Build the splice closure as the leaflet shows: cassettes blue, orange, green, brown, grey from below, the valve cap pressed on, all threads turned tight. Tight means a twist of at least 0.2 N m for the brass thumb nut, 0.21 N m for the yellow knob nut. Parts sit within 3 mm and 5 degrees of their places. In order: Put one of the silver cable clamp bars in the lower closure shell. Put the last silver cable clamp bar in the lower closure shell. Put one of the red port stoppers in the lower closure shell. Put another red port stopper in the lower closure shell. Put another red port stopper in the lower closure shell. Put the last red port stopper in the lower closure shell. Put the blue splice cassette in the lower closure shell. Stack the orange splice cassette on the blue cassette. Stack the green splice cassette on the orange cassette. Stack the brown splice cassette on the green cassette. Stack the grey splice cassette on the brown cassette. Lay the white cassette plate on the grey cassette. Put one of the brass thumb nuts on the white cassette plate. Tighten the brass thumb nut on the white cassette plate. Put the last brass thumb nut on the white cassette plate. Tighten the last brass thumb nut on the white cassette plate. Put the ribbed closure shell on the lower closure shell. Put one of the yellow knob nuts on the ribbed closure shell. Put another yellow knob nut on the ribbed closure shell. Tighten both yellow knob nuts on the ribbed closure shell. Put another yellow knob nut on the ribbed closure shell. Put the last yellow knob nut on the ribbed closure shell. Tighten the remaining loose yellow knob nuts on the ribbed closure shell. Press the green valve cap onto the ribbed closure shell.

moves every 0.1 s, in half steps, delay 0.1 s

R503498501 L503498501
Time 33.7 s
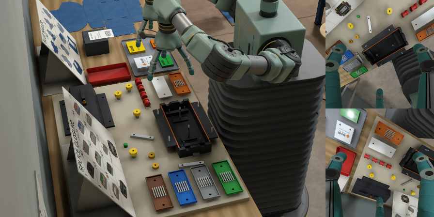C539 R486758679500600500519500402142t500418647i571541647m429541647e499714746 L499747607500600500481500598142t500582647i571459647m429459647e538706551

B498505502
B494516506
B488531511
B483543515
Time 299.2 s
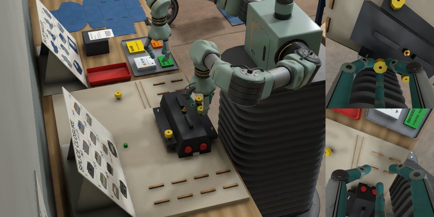C539 R492785686500600500600500508044t500470646i526515647m474515647e509734754 L533789599499600500402499518023t500521646i516490646m484490646e558719534

L542518481499474498500
hold
Lt500492497i489508494m510507495
L503498501
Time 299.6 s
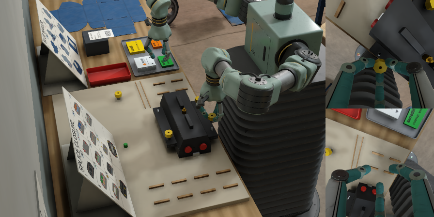C539 R492785686500600500600500508044t500470646i526515647m474515647e509734754 L538792596500600500400500507023t500521646i516490646m484490646e561720531

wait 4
R504498499
hold
hold
hold
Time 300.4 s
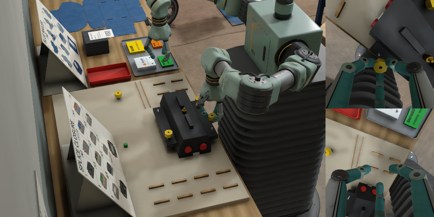C539 R492785686500600500600500508044t500470646i526515647m474515647e509734754 L538792596500600500400500507023t500521646i516491646m483491646e561720531

R479506486
R454518472
R419534454
R396544442
R384550435
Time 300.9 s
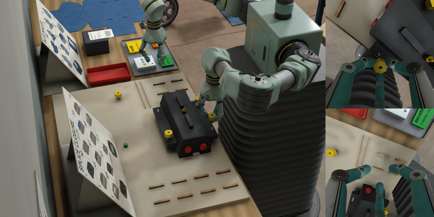C539 R482789681501600500600499508044t500470646i526515647m474515647e504736745 L538792597500600500400500507023t500521646i516491646m483491646e561720531

R381550432
R379552435
R384550435
R402542447
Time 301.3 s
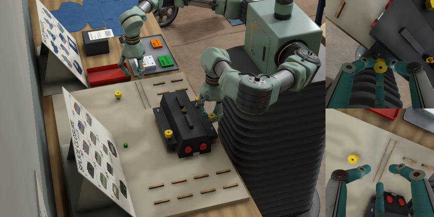C539 R463797670501600500600499508044t500470646i526515647m474515647e499739731 L538792596500600500400500507023t500521646i516491646m483491646e561720531

R426530458
R457516478
hold
hold
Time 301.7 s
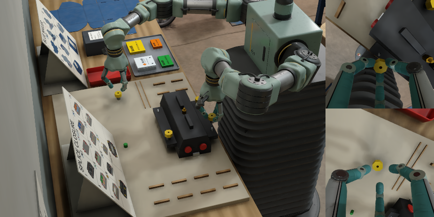C539 R447804662501600500600499508044t500470646i526515647m474515647e495742714 L538792596500600500400500507023t500521646i516491646m483491646e561720531

hold
hold
R502498499
hold
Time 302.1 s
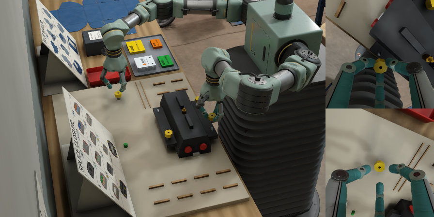C539 R447804662500600500600500508044t500470646i526515647m474515647e495743714 L538792596500600500400500507023t500521646i516491646m483491646e561720531

R502508499501490502500
R503526501501472502500
R501544504500464500500
R501548504
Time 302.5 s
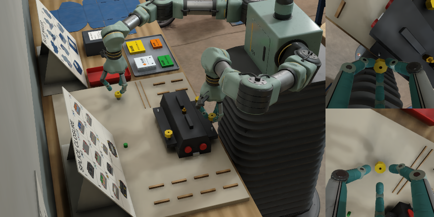C539 R447807662500600500598500518044t500470646i526515647m474515647e495743714 L538792596500600500400500507023t500521646i516491646m483491646e561720531

R501538502500490500500t500508500i493496500m508496500 Li490508495m510507495
Rt500501500i497498499m503498499
Rt500505499i493496498m507496498
Rt500504500i496498500m505497500
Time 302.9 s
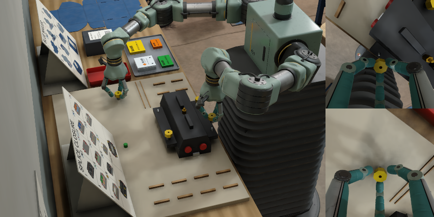C539 R447814662500600500597500525035t500474646i522513646m478513646e495748713 L538792596500600500400500507023t500521646i517491646m483491646e561720531

Rt500504501m503498501
R503498501t500503501i498499501m502499501
Rt500501500i499499500m501499500
Rt500504498i495497497m506497497
Rt500504498i494496497m507496497
